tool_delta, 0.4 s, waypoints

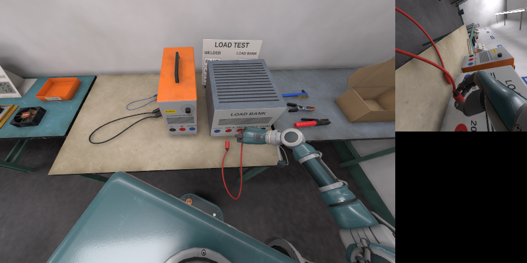R 224 603 311, -14 84 53, -99 -14 -4, 15, tips 14 32 125, 24 61 126, 5 61 125, -10 43 55, -22 42 51. Base. Head 24 60. Camera 671, 0 87 50, 100 0 0

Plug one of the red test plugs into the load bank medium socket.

R491500505500500500485t504529488i497485494m500484492r500499500l501499501 B500499500 E504499
